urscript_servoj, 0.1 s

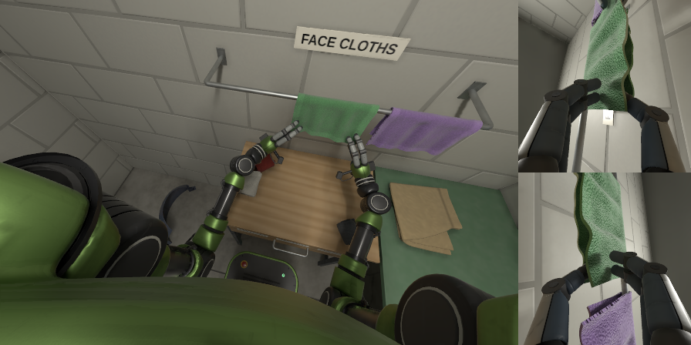R joints 15 -8 111 85 -40 -103, 569 -189 1157, 52 53 67, -79 0 61, 15, tips 0 -16 145, 12 15 146, -12 16 146. L joints -10 -5 113 55 -28 -85, 572 1 1166, 44 -71 55, 78 0 -62, 14, tips 0 17 145, 12 -13 147, -12 -13 147. Torso joints 648. Base. Head 14 60. Camera 97 16 1637, 48 12 -87, 24 -97 0
servoj([0.2689, -0.1399, 1.9314, 1.4906, -0.6898, -1.8051]) # right
rq_move(225) # right
set_thumb([0.000, -0.016, 0.145]) # right
set_index([0.012, 0.015, 0.146]) # right
set_middle([-0.012, 0.016, 0.146]) # right
servoj([-0.1813, -0.0841, 1.9791, 0.9530, -0.4854, -1.4766]) # left
rq_move(227) # left
set_thumb([0.000, 0.017, 0.145]) # left
set_index([0.012, -0.013, 0.147]) # left
set_middle([-0.012, -0.013, 0.147]) # left
set_torso([0.648])
set_base([0.000, 0.000, 0.0000])
set_head([0.2434, 1.0464])

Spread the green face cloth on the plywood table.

servoj([0.2675, -0.1355, 1.9198, 1.4980, -0.6879, -1.8157]) # right
rq_move(239) # right
set_thumb([0.000, -0.012, 0.145]) # right
set_index([0.012, 0.011, 0.146]) # right
set_middle([-0.012, 0.012, 0.146]) # right
servoj([-0.1815, -0.0826, 1.9697, 0.9648, -0.4807, -1.4898]) # left
rq_move(242) # left
set_thumb([0.000, 0.014, 0.145]) # left
set_index([0.012, -0.008, 0.147]) # left
set_middle([-0.012, -0.008, 0.147]) # left
set_base([0.000, 0.000, -0.0001])
